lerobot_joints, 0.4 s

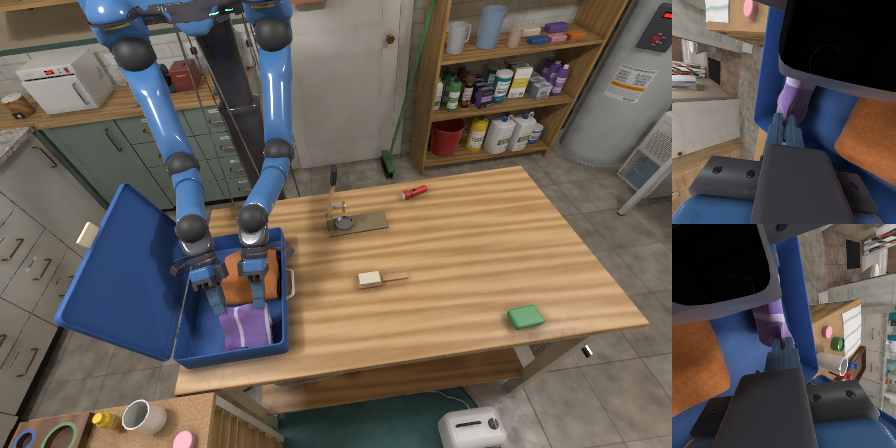R joints -16 36 65 -4 -57 -73, 772 -31 105, 68 13 -72, 73 -6 68, 4. L joints -13 34 68 -3 -59 -78, 772 72 104, 68 -11 -72, -73 -3 -69, 7. Torso joints 707. Base. Camera 1182 279 837, -66 3 -75, 15 99 -8
{"right_j1.pos": -16.1, "right_j2.pos": 35.9, "right_j3.pos": 65.5, "right_j4.pos": -4.1, "right_j5.pos": -57.4, "right_j6.pos": -72.7, "right_grip.pos": 5, "left_j1.pos": -12.5, "left_j2.pos": 34.3, "left_j3.pos": 68.3, "left_j4.pos": -3.0, "left_j5.pos": -58.9, "left_j6.pos": -77.6, "left_grip.pos": 7, "t1.pos": 707.3, "forward.pos": 0.0, "left.pos": 0.0, "turn_left.pos": 0.0}

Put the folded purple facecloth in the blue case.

{"right_j1.pos": -16.5, "right_j2.pos": 33.2, "right_j3.pos": 70.4, "right_j4.pos": -4.3, "right_j5.pos": -60.5, "right_j6.pos": -72.4, "right_grip.pos": 3, "left_j1.pos": -12.8, "left_j2.pos": 31.7, "left_j3.pos": 73.0, "left_j4.pos": -3.0, "left_j5.pos": -61.9, "left_j6.pos": -77.4, "left_grip.pos": 5, "t1.pos": 707.3, "forward.pos": 0.1, "left.pos": -0.1, "turn_left.pos": 0.0}
